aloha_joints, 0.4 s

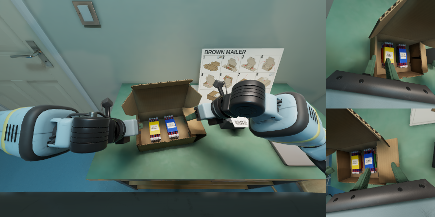R joints 80 45 -52 130 61 -87 56, 463 -133 126, 36 34 -87, 30 -92 -24, 59. L joints 103 45 -88 141 41 -81 100, 427 109 111, 56 -24 -79, -4 -96 27, 27. Torso joints 400. Base. Head 0 50. Camera 194 0 501, 65 0 -76, 0 -100 0
[1.790, 0.794, -1.533, 2.468, 0.722, -1.418, 1.744, 0.25, 1.394, 0.778, -0.906, 2.262, 1.064, -1.516, 0.979, 0.53, 0.400, 0.000, 0.000, 0.000, 0.001, 0.868]

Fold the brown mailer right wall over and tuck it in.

[1.818, 0.564, -1.581, 2.363, 0.756, -1.780, 1.871, 0.35, 1.517, 0.666, -1.033, 2.194, 1.002, -1.772, 1.087, 0.91, 0.401, 0.000, 0.000, 0.000, 0.002, 0.868]
